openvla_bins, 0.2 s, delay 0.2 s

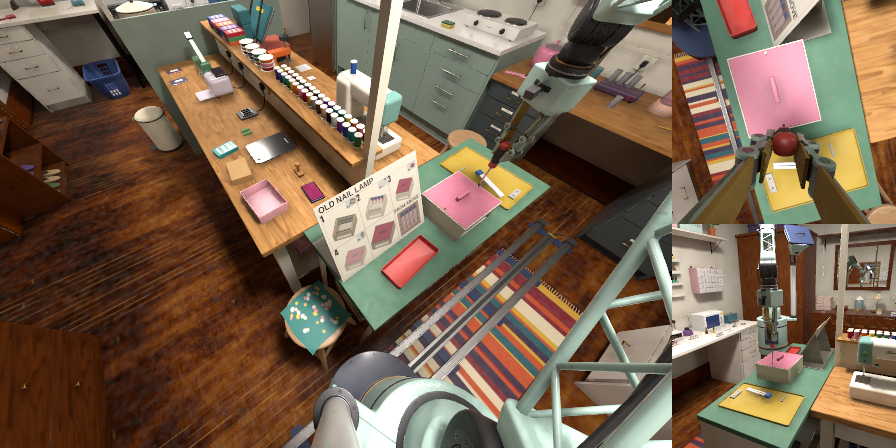R 567 -246 754, -1 55 83, -22 -81 54, 31. Base. Camera 1565, 0 -55 -83

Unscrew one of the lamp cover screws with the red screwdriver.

128 128 128 128 98 84 0 128 128 128
